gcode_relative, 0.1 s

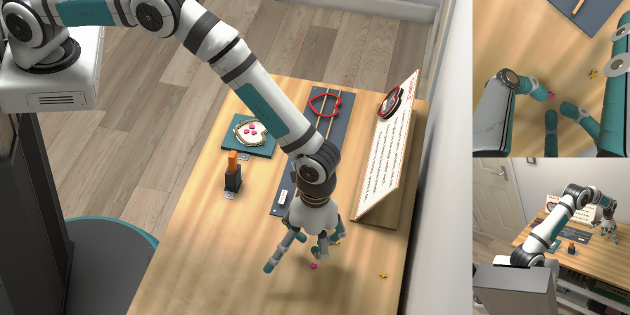R 615 -362 42, 2 -1 -100, 78 -63 2, 24, tips 0 -20 132, 110 -35 132, 11 16 133, -12 16 133, -111 -36 131. Base. Camera 409 -1326 1273, 4 71 -70, 100 -6 -1

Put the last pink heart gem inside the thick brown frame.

G91 G1 X-0.9 Y-6.1 Z-3.3 A0.3 B0.2 C-0.6 S23.8
